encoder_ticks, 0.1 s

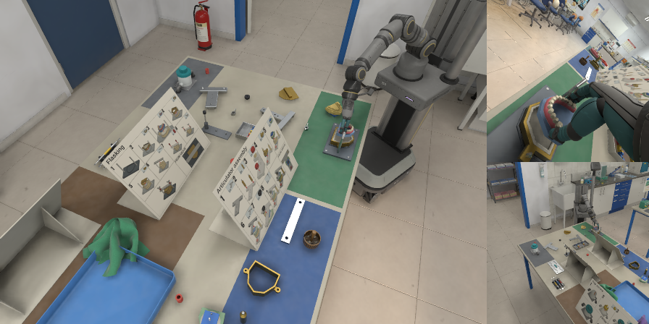R joints 8 48 18 67 14 35 -39, 654 101 93, -1 7 -100, 86 51 3, 58, tips 13 7 105, 18 77 107, 4 78 105. Torso joints 516. Base. Camera 1569 635 1032, -37 -52 -77, -81 59 -1
2144,2596,2256,2809,2209,2443,1603,58,13,7,105,18,77,107,4,78,105,516,0,0,2048

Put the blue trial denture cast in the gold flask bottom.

2149,2611,2262,2821,2212,2418,1589,43,12,20,104,18,74,107,4,68,104,516,0,0,2048
